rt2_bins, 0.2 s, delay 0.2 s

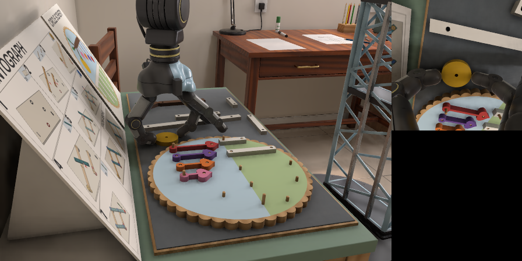R 714 174 776, -2 -1 -100, -98 -17 2, 49, tips 0 -38 159, 30 122 159, 0 35 160, -30 125 157. Camera 882 869 1123, -29 -86 -42, -95 31 2

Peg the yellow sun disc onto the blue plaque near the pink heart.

0 128 128 128 128 128 128 183 128 127 129 128 126 129 128 128 127 128 125 130
